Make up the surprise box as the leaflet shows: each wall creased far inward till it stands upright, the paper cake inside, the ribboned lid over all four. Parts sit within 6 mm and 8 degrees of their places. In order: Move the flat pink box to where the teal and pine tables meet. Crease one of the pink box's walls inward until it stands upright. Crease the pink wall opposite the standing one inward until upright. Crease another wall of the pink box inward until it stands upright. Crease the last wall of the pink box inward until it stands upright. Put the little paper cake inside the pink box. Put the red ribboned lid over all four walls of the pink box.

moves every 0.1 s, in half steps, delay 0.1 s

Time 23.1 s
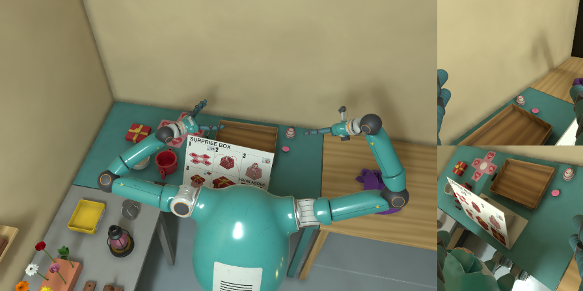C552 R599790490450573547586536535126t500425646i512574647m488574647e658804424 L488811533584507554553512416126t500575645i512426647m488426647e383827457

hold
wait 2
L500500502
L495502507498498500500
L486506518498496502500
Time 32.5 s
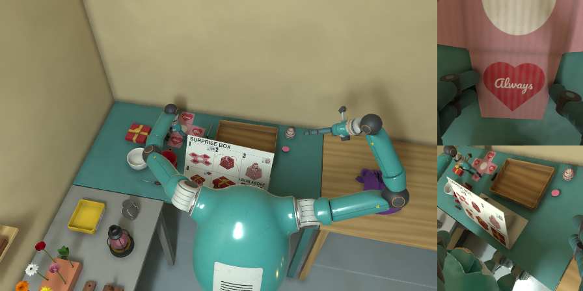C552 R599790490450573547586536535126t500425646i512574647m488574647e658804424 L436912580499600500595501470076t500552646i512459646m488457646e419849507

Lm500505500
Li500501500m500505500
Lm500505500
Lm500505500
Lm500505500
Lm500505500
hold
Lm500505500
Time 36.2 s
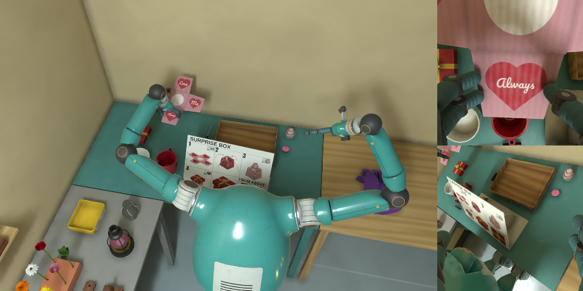C552 R599790490450573547586536535126t500425646i512574647m488574647e658804424 L438841564511594533594501465066t500545645i512461647m488464647e397819486

L543448449513502496500
L540462455513502494500
L533474466513502494500
L519486480
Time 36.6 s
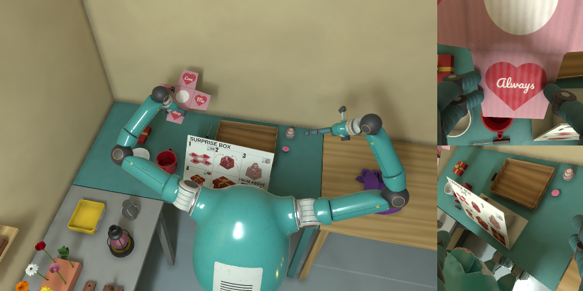C552 R599790490450573547586536535126t500425646i512574647m488574647e658804424 L446830554515589542593501464066t500545645i512461647m488464647e394814480

L507496493502502500500
hold
hold
hold
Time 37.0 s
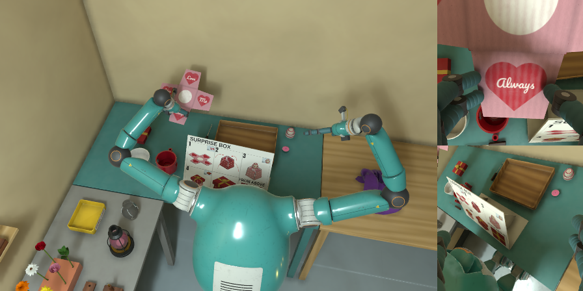C552 R599790490450573547586536535126t500425646i512574647m488574647e658804424 L448829553516588544593502463066t500545645i512461647m488464647e394814479

hold
B499499500
B496496499
B492491498
B488485498
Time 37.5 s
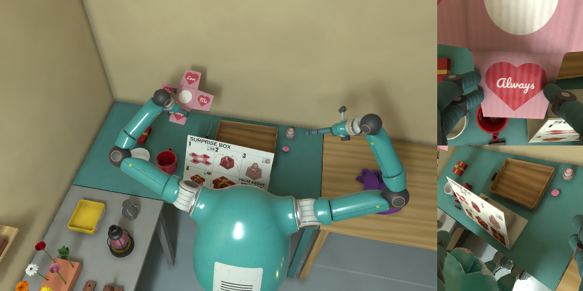C552 R600790489450573547586536535126t500425646i512574647m488574647e659804422 L449829552516589544593501463066t500545645i512461647m488464647e395814478

B484480497
B480476496
B476473496
B473469496
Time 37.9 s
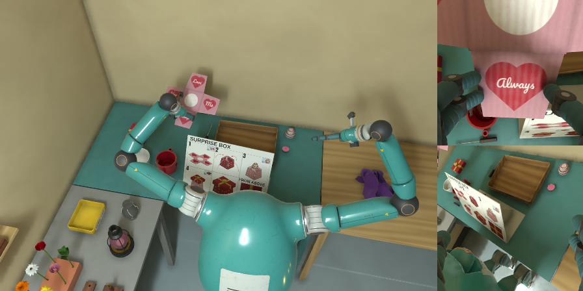C552 R609790479451573547587536534126t500425646i512574647m488574647e668804410 L458829544516589543593501462066t500545645i512461647m488464647e404814469

B472467495
B471465494
B469464494
B468463494
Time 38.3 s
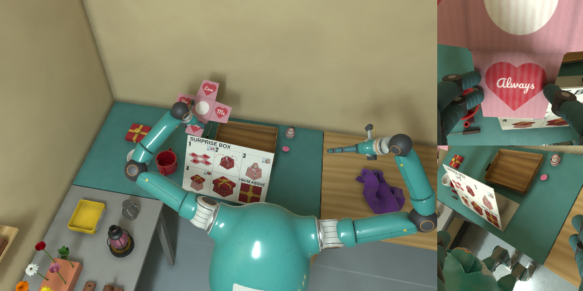C552 R622790463452573548587536533126t500425646i512574647m488574647e680804393 L472829530517589543592502461066t500545645i512461647m488464647e418814456

B468463494
B469463494
B470464495
B471467495
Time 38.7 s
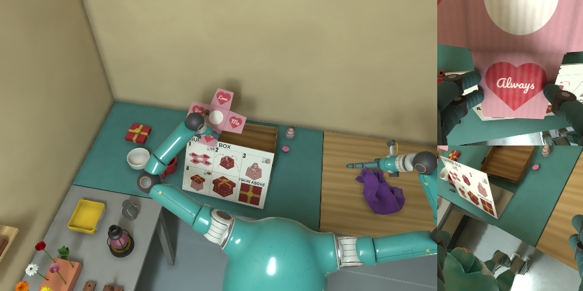C552 R637790445452573549588536531126t500425646i512574647m488574647e694804375 L488829515518588543591502459066t500545645i512461647m488464647e433814442

B474470495
B477473495
B480477496
B484481497
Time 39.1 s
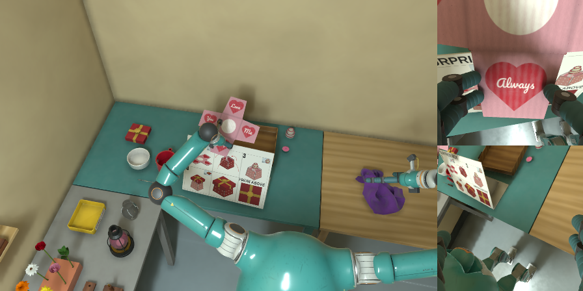C552 R648790431453573550588536530126t500425646i512574647m488574647e703804360 L500829503518588543591502458066t500545645i512461647m488464647e443814432

B488485498
B492490499
B496496499
hold
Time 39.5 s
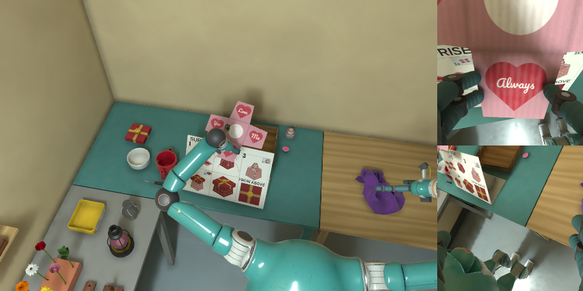C552 R653790424453573550588536530126t500425646i512574647m488574647e707804355 L506829497518588543590502457066t500545645i512461647m488464647e447814428

hold
hold
hold
L520498493
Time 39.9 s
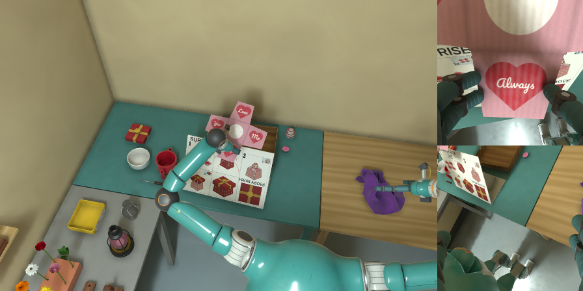C552 R653790425453573550588536529126t500425646i512574647m488574647e707804355 L506829498519588543590502457066t500545645i512461647m488464647e447814428

L543500489500498500500
L567500486
L585500482
L596498478
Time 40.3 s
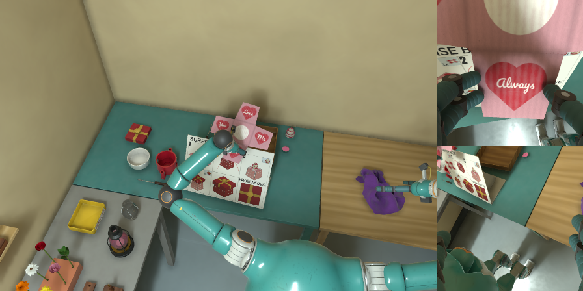C552 R653790425454573550588536529126t500425646i512574647m488574647e707804355 L516829495518589543591502458066t500545645i512461647m488464647e453817438

L602498475498498498500e560492562
L604498475e559476552
L602498475e561468546
L602502475e567468545
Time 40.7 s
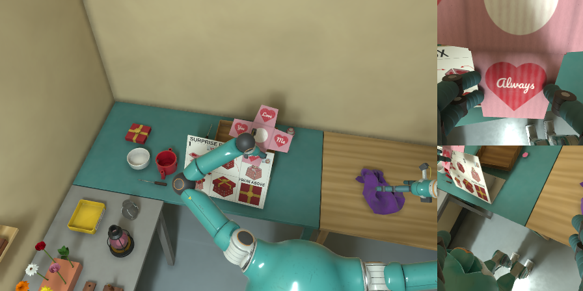C552 R653790425454573550589536529126t500425646i512574647m488574647e707804355 L538828490518589543591502459066t500545645i512461647m488464647e467813450

L602500475500498498500e573468543
L602502475e576466537
L602506475e582472536
Re500502500 L602508475e584470528
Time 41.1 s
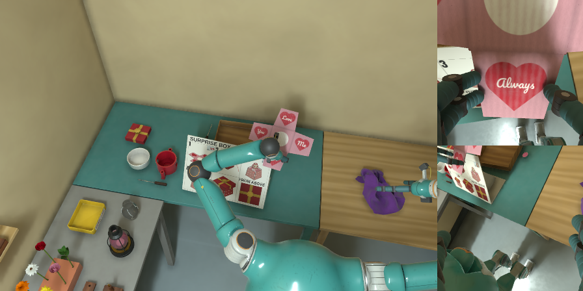C552 R653790425454573550588536529126t500425646i512574647m488574647e707804355 L560828484517589543592502460066t500545645i512461647m488464647e483806458

L602516473498500500500e585474524
L598518470e589480520
L596526468500498498500e589492518
L590538468
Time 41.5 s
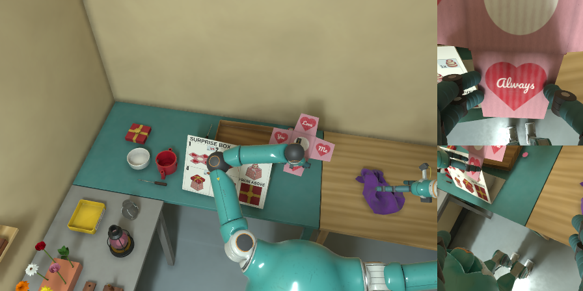C552 R653790425454573550588536529126t500425646i512574647m488574647e707804355 L581832478516589543592502461066t500545645i512461647m488464647e503802463

L584550468
L576562465
L567572464498498500500
L555582464
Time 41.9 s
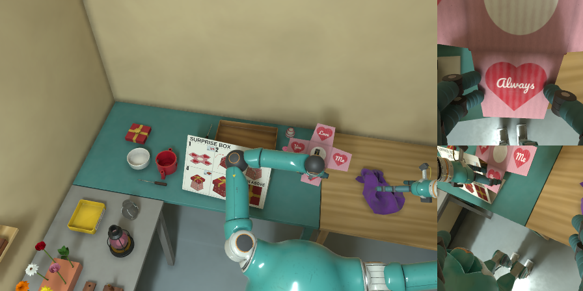C552 R653790425454573550588536529126t500425646i512574647m488574647e707804355 L599844470516589543592502461066t500545645i512461647m488464647e520807465

L546588465
L538592466
L534594466500498500500
L532594466
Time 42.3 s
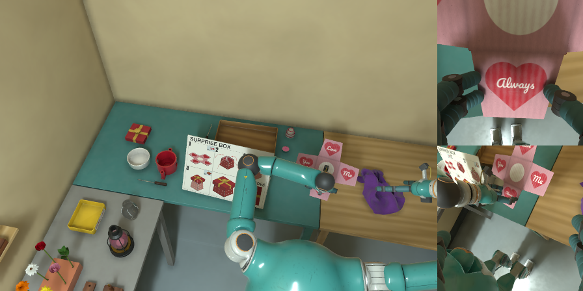C552 R653790425454573550588536529126t500425646i512574647m488574647e707804355 L608863463516589543593502462066t500545645i512461647m488464647e530816466

L532594468
L528590470
L524584472498498500500
L515576485488498505500
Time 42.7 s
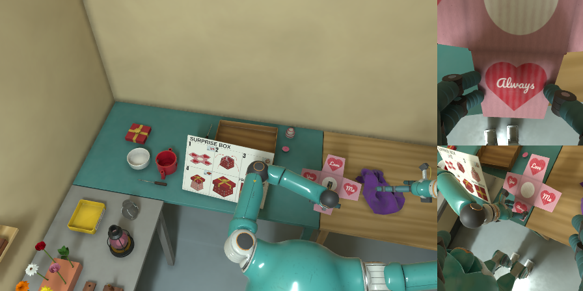C552 R653790425454573550588536529126t500425646i512574647m488574647e707804355 L614880456515589543593502463066t500545645i512461647m488464647e537825465

L506568498475500508500
L502564504467500512500
L500560504465500512500
L502552504465502512500
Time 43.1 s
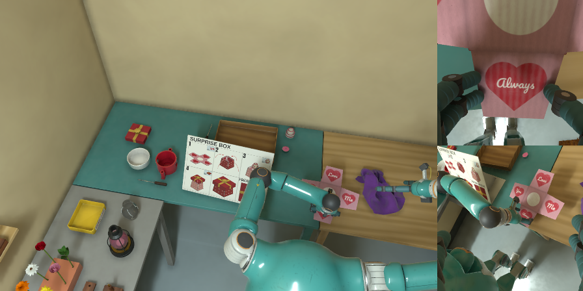C552 R653790425454573550588536529126t500425646i512574647m488574647e707804355 L616897454508596526593502464066t500545645i512461647m488464647e540837463

L502546504467502512500
L500540504473500510500
L500532504479500509500
L500518502
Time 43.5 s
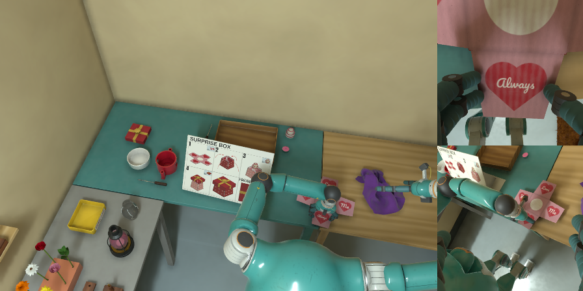C552 R653790425454573550588536529126t500425646i512574647m488574647e707804355 L616907455500600504593502463066t500545645i512461647m488464647e542843462

hold
hold
L500500500
hold
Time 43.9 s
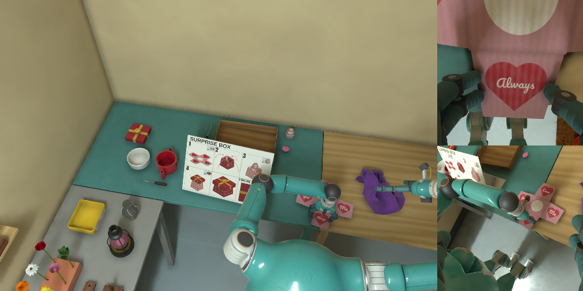C552 R653790425453573550588536529126t500425646i512574647m488574647e707804355 L616908454499600501593502463066t500545645i512461647m488464647e542843462

L500504500
L500510500
L500512500
L500512500
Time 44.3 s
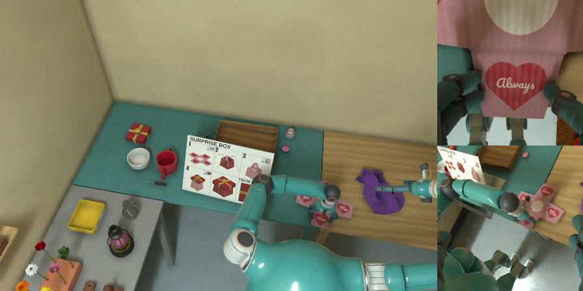C552 R653790425453573550588536529126t500425646i512574647m488574647e707804355 L616910454499600501593502463066t500545645i512461647m488464647e542844462

L500512500
L500512500
L500500500
hold
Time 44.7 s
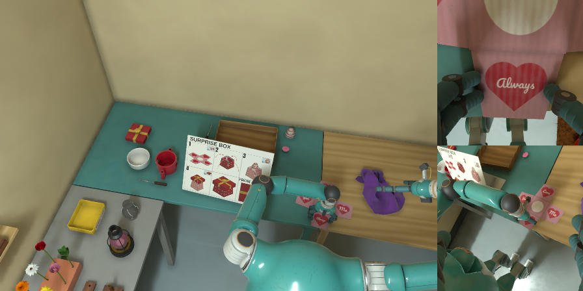C552 R653790425453573550588536529126t500425646i512574647m488574647e707804355 L616911454498600501593502463066t500545645i512461646m488464646e542845461

hold
hold
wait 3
L498500502t500494500i500504500m500504500
Lt500500501i500496500m500495500
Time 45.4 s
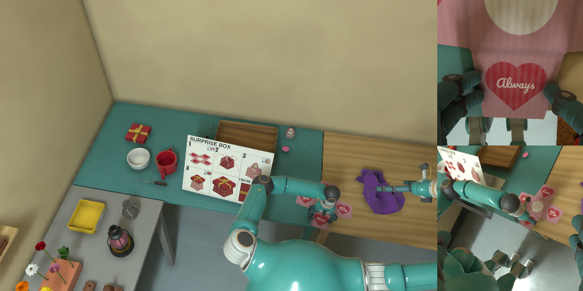C552 R653790425453573550588536529126t500425646i512574647m488574647e707804355 L616911454499600501593502463066t500545645i512461647m488464646e542844461

Lt500506500i500489500m500487500
Lt500507500i500488500m500485500
Lt500508500m500489500
Lt500505500i500496500m500495500
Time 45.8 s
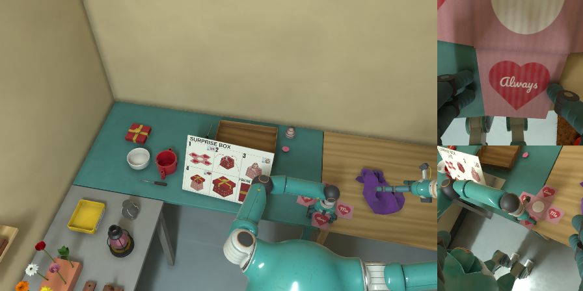C552 R653790425453573550588536529126t500425646i512574647m488574647e707804355 L616911455499600501593502463084t500551646i512450647m488450647e542844462

Lt500504500m500499500
hold
Lt500502499
Lt500501499
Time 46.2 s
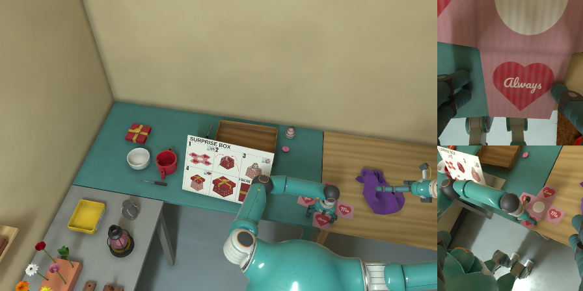C552 R653790425453573550588536529126t500425646i512574647m488574647e707804355 L616911455499600501593502463088t500554645i512449647m488449647e542844462

Lt500500499
Lt500499500
L500492500
L500478500
L500454500t500499501
L502434498
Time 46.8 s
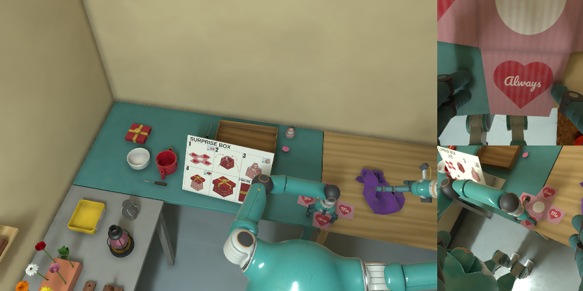C552 R653790425453573550588536529126t500425646i512574647m488574647e707804355 L616908455499600501593502463087t500553645i512449647m488449647e541842462

L502420498t500499500
L500414498t500499500
L500438500
L500474500
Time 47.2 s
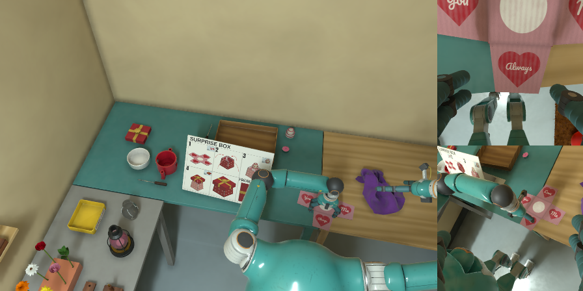C552 R653790425453573550588536529126t500425646i512574647m488574647e707804355 L616891454499600501593502463086t500552646i512449647m488449647e542833463

L500498500
hold
Lt500503500i500497500m500497500
Lt500511500i500489500m500489500
Lt500518500i500481500m500481500
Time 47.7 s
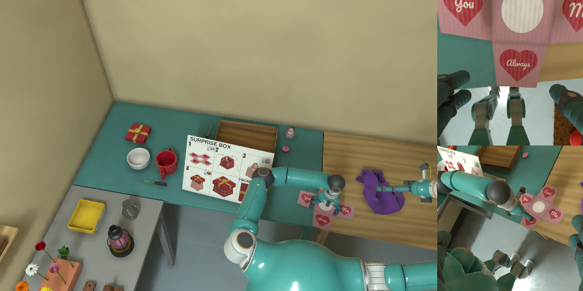C552 R653790425453573550588536529126t500425646i512574647m488574647e707804355 L616890455498600501593502463087t500553646i512449647m488449647e542833463

Lt500519500i500481500m500480500
Lm500488499
Lt500507499m500495499
Lt500502500i500499500m500499500
